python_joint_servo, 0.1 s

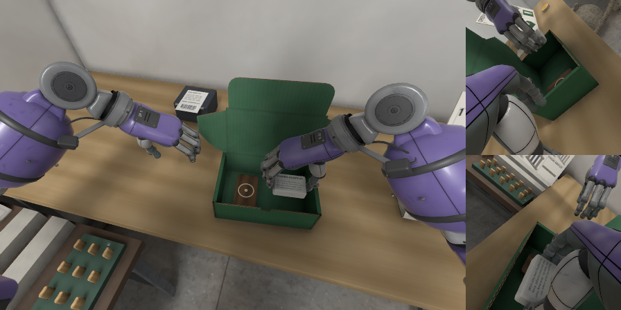R joints 69 28 -37 108 78 -92 -40, 435 -37 128, -1 1 -100, -11 99 1, 61, tips 15 9 124, 21 85 125, 4 86 125, -13 83 121. L joints 44 54 -8 118 86 -79 -54, 443 223 138, 24 -2 -97, -14 99 -5, 68, tips 15 -5 124, 21 -88 125, 4 -88 125, -13 -89 121. Torso joints 409. Base. Camera 169 19 506, 63 16 -76, 24 -97 0
right.servo_j([1.207, 0.480, -0.648, 1.877, 1.367, -1.614, -0.691])
right.gripper.move(0.061)
right.move_thumb(0.015, 0.009, 0.124)
right.move_index(0.021, 0.085, 0.125)
right.move_middle(0.004, 0.086, 0.125)
right.move_ring(-0.013, 0.083, 0.121)
left.servo_j([0.772, 0.937, -0.141, 2.055, 1.499, -1.387, -0.935])
left.gripper.move(0.068)
left.move_thumb(0.015, -0.005, 0.124)
left.move_index(0.021, -0.088, 0.125)
left.move_middle(0.004, -0.088, 0.125)
left.move_ring(-0.013, -0.089, 0.121)
torso.move(0.409)
base.move(0.000, 0.000, 0.000)

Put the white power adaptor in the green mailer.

right.servo_j([1.157, 0.486, -0.664, 1.851, 1.333, -1.568, -0.746])
right.gripper.move(0.046)
right.move_thumb(0.016, 0.030, 0.122)
right.move_index(0.021, 0.073, 0.124)
right.move_middle(0.004, 0.080, 0.124)
right.move_ring(-0.012, 0.080, 0.121)
left.move_index(0.021, -0.089, 0.125)
left.move_middle(0.004, -0.089, 0.125)
